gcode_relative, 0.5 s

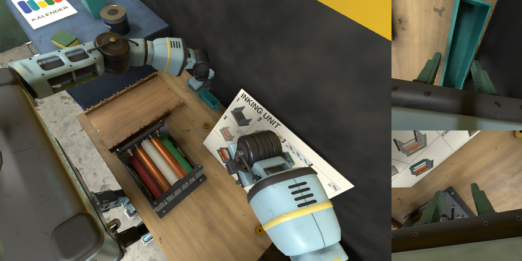R 443 -207 180, 1 0 -100, -38 -92 0, 50. L 655 183 29, 15 0 -99, 99 2 15, 55. Base. Camera 241 -218 744, 31 32 -89, 77 -64 4

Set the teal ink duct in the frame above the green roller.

T2 G91 G1 X0.1 Y-5.1 Z-8.1
